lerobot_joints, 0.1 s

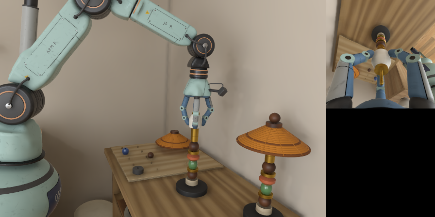R joints 2 23 86 1 64 168, 526 -15 1065, 0 1 -100, -98 -17 0, 37, tips 0 -26 146, 24 14 146, -23 13 147. Torso joints 286. Base. Camera 256 -797 1265, 19 96 -19, 98 -19 3
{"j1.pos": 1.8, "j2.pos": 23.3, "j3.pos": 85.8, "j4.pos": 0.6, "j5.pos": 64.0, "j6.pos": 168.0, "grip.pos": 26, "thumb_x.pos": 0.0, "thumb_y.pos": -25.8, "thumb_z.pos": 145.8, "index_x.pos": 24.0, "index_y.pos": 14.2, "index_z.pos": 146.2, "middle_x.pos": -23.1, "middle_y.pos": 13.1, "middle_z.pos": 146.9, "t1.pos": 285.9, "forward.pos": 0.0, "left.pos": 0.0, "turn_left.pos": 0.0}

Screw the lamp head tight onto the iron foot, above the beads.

{"j1.pos": 1.9, "j2.pos": 23.3, "j3.pos": 85.8, "j4.pos": 0.6, "j5.pos": 64.0, "j6.pos": 167.6, "grip.pos": 30, "thumb_x.pos": 0.0, "thumb_y.pos": -29.8, "thumb_z.pos": 145.9, "index_x.pos": 27.0, "index_y.pos": 16.2, "index_z.pos": 146.2, "middle_x.pos": -26.1, "middle_y.pos": 15.1, "middle_z.pos": 146.9, "t1.pos": 285.9, "forward.pos": 0.0, "left.pos": -0.2, "turn_left.pos": 0.0}
